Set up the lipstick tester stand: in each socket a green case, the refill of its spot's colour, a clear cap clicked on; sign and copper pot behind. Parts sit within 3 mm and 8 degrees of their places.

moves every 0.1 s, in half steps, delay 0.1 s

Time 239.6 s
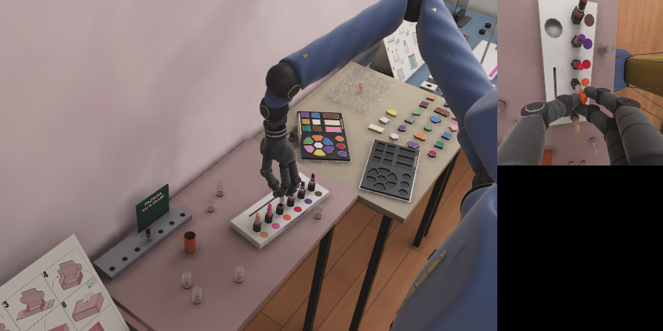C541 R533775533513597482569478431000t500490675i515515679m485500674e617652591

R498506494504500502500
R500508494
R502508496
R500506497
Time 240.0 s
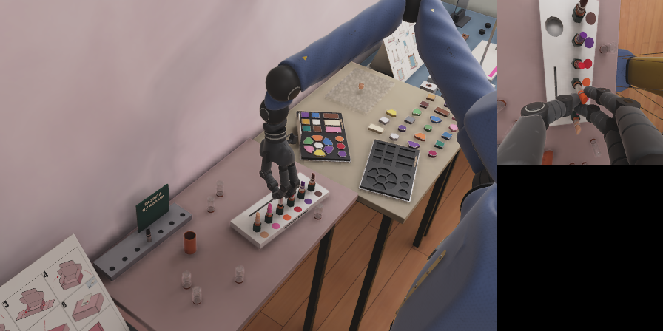C541 R533777533512598483569480430000t500490676i515515679m485500674e615652591

R500504497
R500504497
R500504497
R500504497
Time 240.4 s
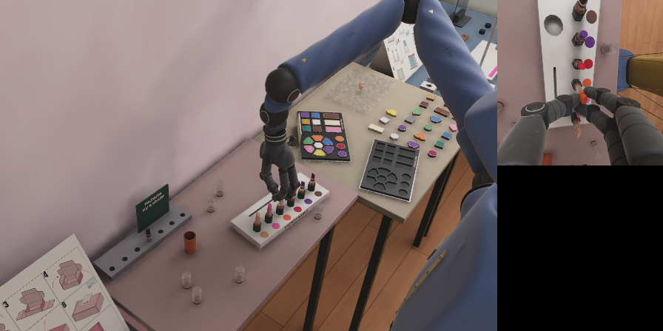C541 R533779533512598483569480430000t500490676i515515679m485500674e615653591

R500504497
R500504497
R500504497
R500508497
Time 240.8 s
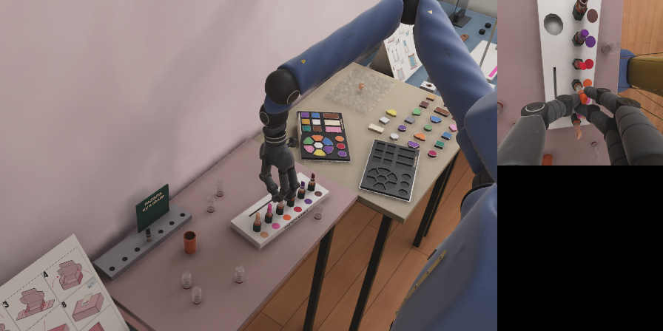C541 R533780533512598483569480430000t500490676i515515679m485500674e614654591

R500510497
R500510497
R500510497
R502510496
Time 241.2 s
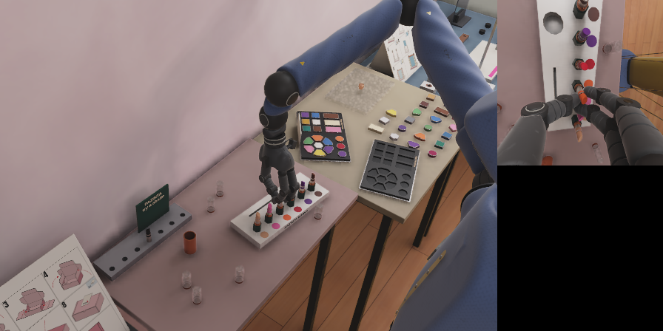C541 R533781533512598483569480430000t500490676i515515679m485500674e614655591

R502510496
R500510497
R502512499
R502512499
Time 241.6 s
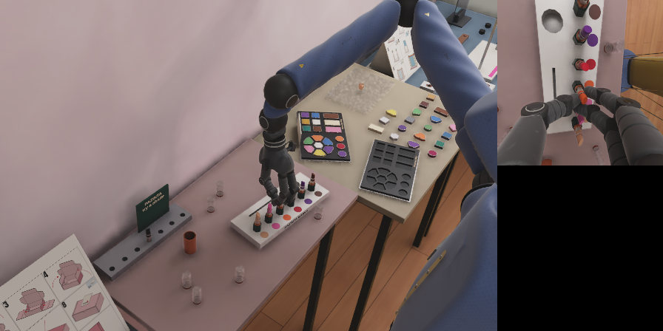C541 R533784533512598483569480430000t500490676i515515679m485500674e613657592

R500510497e498506501
R500508497e498504501
R500506497e498504501
R500506497
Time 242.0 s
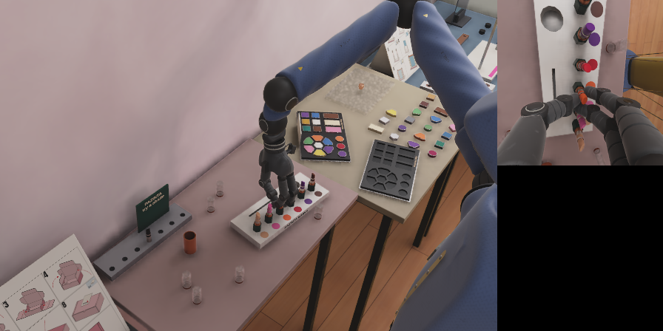C541 R533785533512598483569480430000t500490675i515515679m485500674e613657591

R500498497
hold
hold
hold
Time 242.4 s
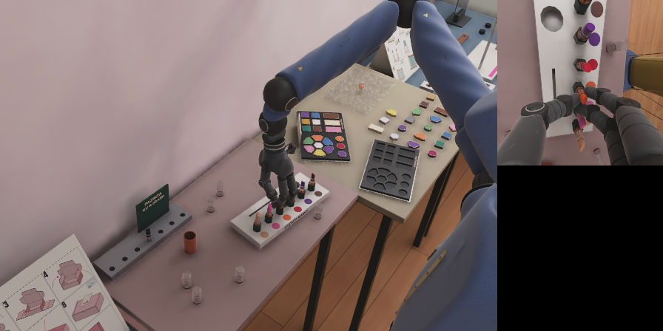C541 R533785533512598483569480430000t500490675i515515678m485500674e613657591

hold
Ri500472486
Rt500518492i500475488m500493496
Rt500508497i500488496m500497499
Rt500499500i500500501m500501500
Rt500498500i500502500m500502500
Rt500497500i500503500m500503500
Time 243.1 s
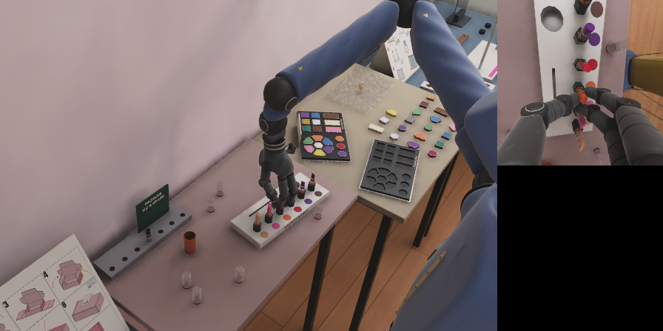C541 R533785533512598483569480430000t500488676i515516679m485501674e613657591

Rt500496500i500503499m500504500
Rt500489500i500508499m500515502
Rt500487500i500510499m500519503
Rt500491501i500506500m500517503
